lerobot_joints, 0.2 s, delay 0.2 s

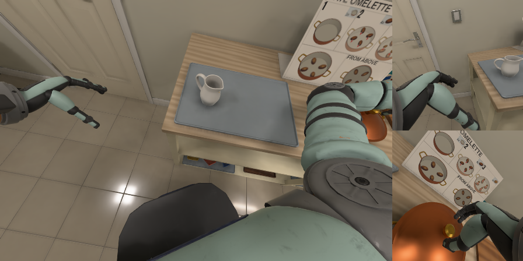R joints 67 58 101 91 27 -143 -12, 238 -743 123, 2 -1 -100, 73 -69 2, 46, tips 13 10 104, 20 69 105, 5 69 105. L joints 66 81 -36 139 90 -63 98, 451 106 145, -11 -56 -82, -98 20 0, 81, tips 13 10 103, 18 -89 104, 3 -89 105. Torso joints 124. Base. Camera 213 -28 423, 37 -22 -90, -33 -94 10
{"right_j1.pos": 66.6, "right_j2.pos": 57.5, "right_j3.pos": 101.1, "right_j4.pos": 91.4, "right_j5.pos": 26.6, "right_j6.pos": -143.2, "right_j7.pos": -12.0, "right_grip.pos": 57, "right_thumb_x.pos": 12.8, "right_thumb_y.pos": 10.1, "right_thumb_z.pos": 104.2, "right_index_x.pos": 20.1, "right_index_y.pos": 68.6, "right_index_z.pos": 105.1, "right_middle_x.pos": 5.4, "right_middle_y.pos": 68.9, "right_middle_z.pos": 105.0, "left_j1.pos": 66.3, "left_j2.pos": 80.7, "left_j3.pos": -36.0, "left_j4.pos": 138.9, "left_j5.pos": 89.9, "left_j6.pos": -63.3, "left_j7.pos": 98.1, "left_grip.pos": 100, "left_thumb_x.pos": 12.7, "left_thumb_y.pos": 10.3, "left_thumb_z.pos": 103.3, "left_index_x.pos": 17.8, "left_index_y.pos": -89.0, "left_index_z.pos": 104.3, "left_middle_x.pos": 3.4, "left_middle_y.pos": -89.5, "left_middle_z.pos": 105.3, "t1.pos": 123.5, "forward.pos": 0.0, "left.pos": 0.0, "turn_left.pos": 0.0}

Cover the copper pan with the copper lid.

{"right_j1.pos": 86.8, "right_j2.pos": 59.5, "right_j3.pos": 92.6, "right_j4.pos": 102.9, "right_j5.pos": 15.8, "right_j6.pos": -154.4, "right_j7.pos": -16.5, "right_grip.pos": 57, "right_thumb_x.pos": 12.9, "right_thumb_y.pos": 10.2, "right_thumb_z.pos": 104.2, "right_index_x.pos": 20.2, "right_index_y.pos": 68.5, "right_index_z.pos": 105.1, "right_middle_x.pos": 5.4, "right_middle_y.pos": 69.3, "right_middle_z.pos": 105.0, "left_j1.pos": 66.2, "left_j2.pos": 80.6, "left_j3.pos": -36.0, "left_j4.pos": 138.9, "left_j5.pos": 89.8, "left_j6.pos": -63.2, "left_j7.pos": 98.1, "left_grip.pos": 100, "left_thumb_x.pos": 12.7, "left_thumb_y.pos": 10.2, "left_thumb_z.pos": 103.3, "left_index_x.pos": 17.8, "left_index_y.pos": -89.0, "left_index_z.pos": 104.3, "left_middle_x.pos": 3.4, "left_middle_y.pos": -89.4, "left_middle_z.pos": 105.3, "t1.pos": 124.1, "forward.pos": 0.0, "left.pos": 0.0, "turn_left.pos": 0.0}
